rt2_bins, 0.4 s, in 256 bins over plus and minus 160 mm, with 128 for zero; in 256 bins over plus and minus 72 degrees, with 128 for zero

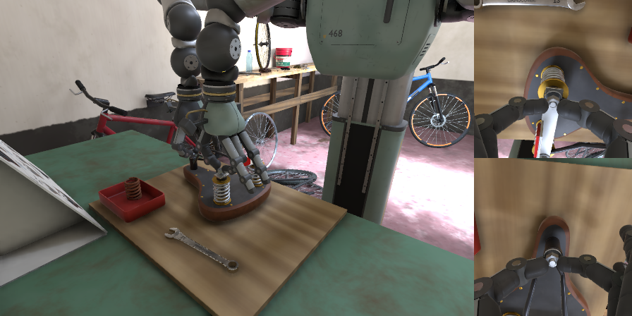R 458 -269 88, 1 0 -100, -99 -14 0, 7, tips 0 -13 128, 23 79 145, 0 11 130, -23 78 145. L 527 -102 121, -1 -1 -100, -2 -100 1, 8, tips 0 13 128, 23 -98 134, 0 -12 130, -23 -95 135. Base. Camera 891 248 368, -70 -59 -40, -65 76 0

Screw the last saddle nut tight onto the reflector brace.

0 127 128 128 128 128 87 255 128 128 128 128 128 128 128 128 128 128 128 128 128 128 128 128 127 48 255 128 128 128 128 127 127 128 128 128 128 129 128 128 128 128
